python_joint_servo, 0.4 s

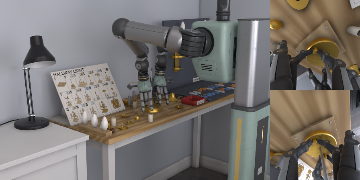R joints 92 28 -107 102 -65 1 5, 504 -74 64, 1 16 -99, -93 37 5, 14, tips 0 -17 145, 23 87 141, 0 15 147, -23 80 145. L joints 102 17 -122 100 -50 7 -52, 503 21 62, 1 -17 -98, 70 -70 13, 14, tips 0 17 145, 23 -83 144, 0 -14 145, -23 -79 144. Torso joints 696. Base. Camera -854 1641 630, 65 -73 -23, -75 -66 0
right.servo_j([1.609, 0.485, -1.875, 1.776, -1.129, 0.010, 0.088])
right.gripper.move(0.014)
right.move_thumb(0.000, -0.017, 0.145)
right.move_index(0.023, 0.087, 0.141)
right.move_middle(0.000, 0.015, 0.147)
right.move_ring(-0.023, 0.080, 0.145)
left.servo_j([1.777, 0.290, -2.123, 1.750, -0.878, 0.119, -0.911])
left.gripper.move(0.014)
left.move_thumb(0.000, 0.017, 0.145)
left.move_index(0.023, -0.083, 0.144)
left.move_middle(0.000, -0.014, 0.145)
left.move_ring(-0.023, -0.079, 0.144)
torso.move(0.696)
base.move(0.000, 0.000, 0.000)

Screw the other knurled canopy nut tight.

right.servo_j([1.704, 0.460, -2.008, 1.794, -1.016, 0.064, -0.767])
right.gripper.move(0.015)
right.move_middle(0.000, 0.016, 0.147)
right.move_ring(-0.023, 0.079, 0.145)
left.servo_j([1.673, 0.334, -1.967, 1.726, -1.032, 0.057, -0.076])
left.gripper.move(0.016)
left.move_thumb(0.000, 0.018, 0.145)
left.move_index(0.023, -0.087, 0.141)
left.move_middle(0.000, -0.015, 0.145)
left.move_ring(-0.023, -0.084, 0.142)
torso.move(0.694)
